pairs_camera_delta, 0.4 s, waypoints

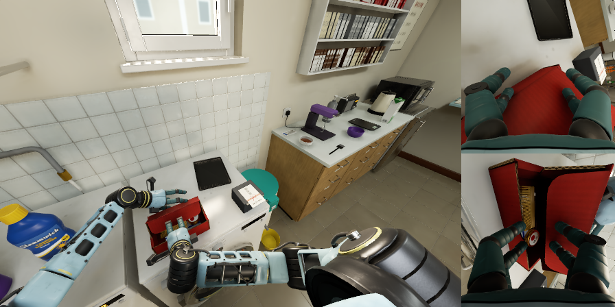R -193 284 565, -37 6 93, -29 -96 -5, 43, tips 19 -26 131, 19 33 130, -19 27 131, -19 -26 131. L -241 205 675, 48 27 84, 84 -41 -35, 84, tips 18 50 131, 19 -50 131, -19 -50 131, -19 50 131. Base. Camera 675, 0 -80 -61

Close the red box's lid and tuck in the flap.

R: position x=+1 y=+2 z=-1 rotation rx=-5.2 ry=+1.6 rz=-2.1 grip=+9 thumb thumb_x=+0 thumb_y=-4 thumb_z=+0 index index_x=+0 index_y=+5 index_z=+2 middle middle_x=+0 middle_y=+4 middle_z=+0 ring ring_x=+0 ring_y=-4 ring_z=+0 | L: position x=+1 y=+3 z=-1 rotation rx=+1.5 ry=+1.3 rz=+1.3 grip=+1 thumb thumb_x=+0 thumb_y=+0 thumb_z=+0 index index_x=+0 index_y=+0 index_z=+0 middle middle_x=+0 middle_y=+2 middle_z=+1 ring ring_x=+0 ring_y=+0 ring_z=+0 | base forward=+0 left=+0 turn_left=+0.1
